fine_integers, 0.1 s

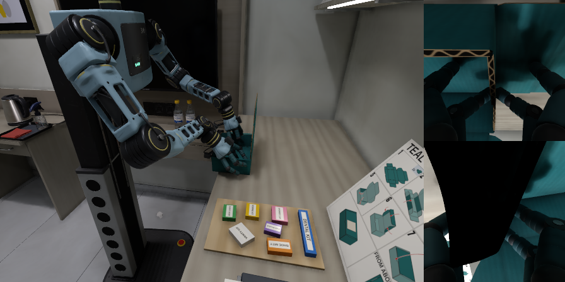R 458 -11 896, 72 0 -70, 14 98 15, 48, tips 19 -37 131, 19 28 130, -19 16 131, -19 -16 128. L 454 213 874, 37 -6 -93, 15 99 0, 88, tips 19 52 130, 19 -52 131, -19 -7 126, -19 7 126. Base. Camera 419 -767 1389, -9 88 -46, 100 8 -2
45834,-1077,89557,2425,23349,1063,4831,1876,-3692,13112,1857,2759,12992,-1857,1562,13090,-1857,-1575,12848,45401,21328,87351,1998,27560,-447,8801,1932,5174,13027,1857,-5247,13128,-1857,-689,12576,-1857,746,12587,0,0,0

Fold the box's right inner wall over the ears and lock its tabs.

45902,-1371,89414,2365,23384,909,3928,1876,-3392,13112,1857,2059,12892,-1857,62,12490,-1857,-1075,12748,45300,21400,86263,2020,27513,-444,8766,1886,5167,13095,1857,-5329,13176,-1857,417,11985,-1857,-403,11975,1,1,0
